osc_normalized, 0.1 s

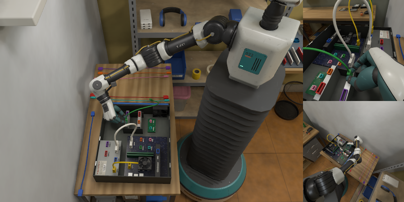R 359 -457 99, -30 58 -76, 89 46 0, 2, tips 17 35 124, 16 57 126, 6 45 63, -10 43 56, -22 42 51. Base. Camera 895 15 1215, -51 -30 -81, -50 87 0

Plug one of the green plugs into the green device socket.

[0.002, -0.001, 0.020, 0.000, 0.000, 0.000, 1.00, 0.000, 0.000, 0.000, 0.000, 0.000, 0.000, 0.000, 0.000, 0.000, 0.000, 0.000, 0.000, 0.000, 0.000, 0.000, 0.000, 0.000, 0.000]
